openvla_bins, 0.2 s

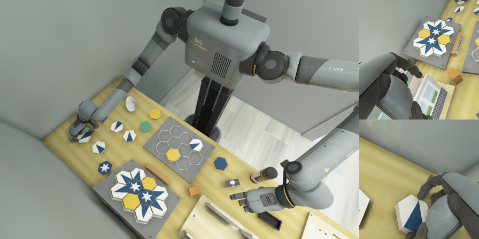R -548 96 971, -8 48 87, -86 41 -30, 39, tips 17 8 116, 27 83 115, 6 44 75, -13 41 66. L 241 287 624, -8 45 89, 97 -17 18, 53, tips 17 0 124, 28 -94 125, 6 -44 75, -13 -40 67. Base. Camera 1845, 3 -46 -89

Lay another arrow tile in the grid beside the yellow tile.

128 128 128 128 128 128 61 128 131 130 128 125 129 128 128 126 128 128 126 128 128 128 128 128 128 139 128 128 128 128 128 128 128 128 128 128 128 128 128 128 128
